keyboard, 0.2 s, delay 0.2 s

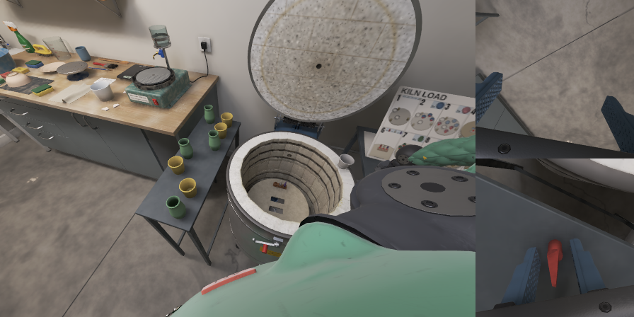R 650 731 447, 0 100 0, -35 0 94, 34. L -868 214 42, 0 100 0, -87 0 -50, 110. Base. Head -30 50. Camera 1267, 0 77 64, 100 0 0

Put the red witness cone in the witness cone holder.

R> x6
